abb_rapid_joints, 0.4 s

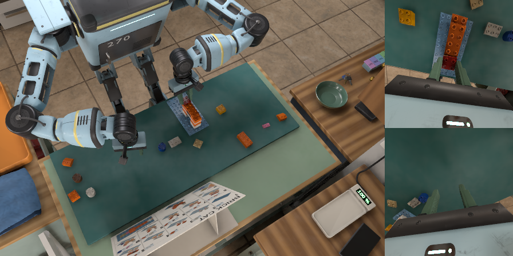R joints 95 42 -78 106 -103 93 -95, 479 -193 898, 0 1 -100, -40 -92 -1, 48. L joints 102 32 -92 129 -112 92 -81, 372 95 901, 17 1 -99, 3 -100 -1, 31. Torso joints 438. Base. Camera 981 -294 2019, -38 27 -88, 51 86 4
T_ROB_R: MoveAbsJ [94.8,41.9,-78.0,105.6,-102.7,92.7,-94.6], vmax, fine, tool0;
T_ROB_R: g_MoveTo 48.3;
T_ROB_L: MoveAbsJ [101.9,31.6,-92.3,128.7,-112.0,91.7,-81.2], vmax, fine, tool0;
T_ROB_L: g_MoveTo 30.6;
Set_torso [438.3];
Set_base [0.0,0.0,0.0];

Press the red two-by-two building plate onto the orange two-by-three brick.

T_ROB_R: MoveAbsJ [94.8,41.8,-78.1,105.5,-102.7,92.7,-94.7], vmax, fine, tool0;
T_ROB_L: MoveAbsJ [101.1,31.6,-93.0,127.9,-113.2,90.9,-81.7], vmax, fine, tool0;
T_ROB_L: g_MoveTo 18.6;
Set_base [0.1,-0.1,0.0];
